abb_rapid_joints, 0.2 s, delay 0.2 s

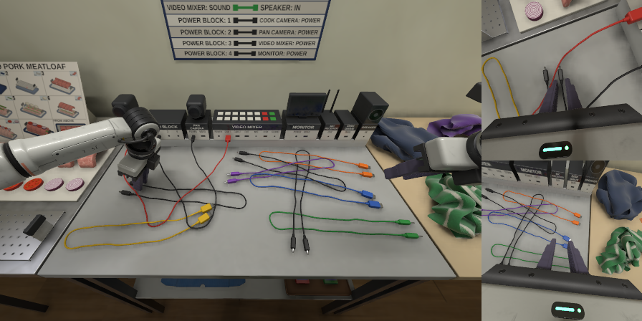R joints 25 72 -9 129 -113 91 40, 450 -360 169, 50 0 -87, -1 -100 0, 30. L joints 75 41 -86 86 -119 97 125, 528 333 16, 7 38 -92, 98 -18 0, 19. Torso joints 391. Base. Head 1 45. Camera 151 2 503, 71 1 -71, 2 -100 0
T_ROB_R: MoveAbsJ [25.1,72.2,-8.9,129.1,-112.6,90.9,39.9], vmax, fine, tool0;
T_ROB_R: g_MoveTo 30.2;
T_ROB_L: MoveAbsJ [75.1,41.4,-86.1,86.3,-119.3,96.6,124.8], vmax, fine, tool0;
T_ROB_L: g_MoveTo 18.8;
Set_torso [391.2];
Set_base [0.0,0.0,0.0];
Set_head [1.2,44.9];

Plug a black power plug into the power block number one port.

T_ROB_L: MoveAbsJ [75.1,43.6,-85.9,85.3,-119.5,95.2,121.9], vmax, fine, tool0;
Set_base [0.2,0.0,0.0];
